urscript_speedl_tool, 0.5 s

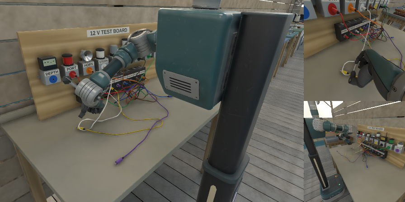R -273 464 742, -43 90 10, 28 3 96, 15, tips 17 26 106, 17 68 108, 6 44 74, -10 40 66, -21 39 59. Base. Camera 557, 2 46 89, 100 -5 0

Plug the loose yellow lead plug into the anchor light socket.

speedl(in_tool([-0.055, 0.000, 0.076, -0.01, 0.01, -0.04]), a=5)
rq_move(215)
set_thumb([0.000, 0.000, 0.000])
set_index([0.000, 0.000, 0.000])
set_middle([0.000, 0.000, 0.000])
set_ring([0.000, 0.000, 0.000])
set_little([0.000, 0.000, 0.000])
set_base([0.000, 0.000, 0.000])
